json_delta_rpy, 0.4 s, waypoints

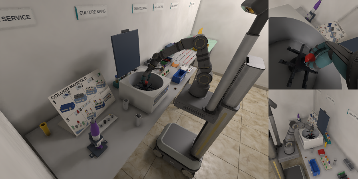R 445 198 923, -1 2 -100, 32 95 1, 25, tips 12 19 104, 20 57 105, 4 57 105. Base. Camera 23 1004 1517, 44 -67 -60, -81 -58 5

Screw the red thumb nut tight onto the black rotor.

{"arm": {"position": {"x": 2.1, "y": -0.4, "z": 0.8}, "rotation": {"roll": -0.5, "pitch": 0.4, "yaw": -42.7}, "grip": 0.13, "thumb": {"thumb_x": 5.3, "thumb_y": 30.8, "thumb_z": -11.1}, "index": {"index_x": -3.6, "index_y": -19.1, "index_z": -7.3}, "middle": {"middle_x": -0.5, "middle_y": -8.2, "middle_z": -3.8}}, "base": {"forward": 0.0, "left": 0.1, "turn_left": 0.0}}
